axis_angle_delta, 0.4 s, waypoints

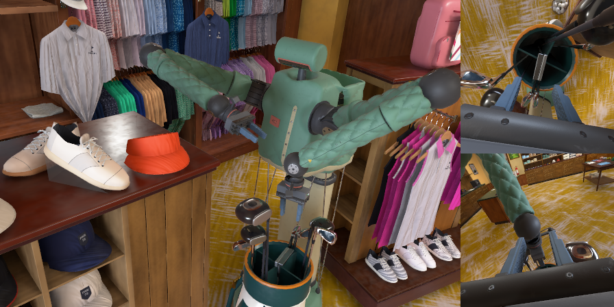R 519 198 1404, -10 95 -28, 99 10 0, 40. L 468 345 1128, 1 4 -100, 26 -96 -4, 54. Camera 1481 1075 1996, -61 -65 -46, -74 67 5

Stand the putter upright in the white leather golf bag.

right position: 0.2 0.0 -0.1
left position: 0.2 0.1 1.4; rotation: 0.40 0.92 0.01 0.2
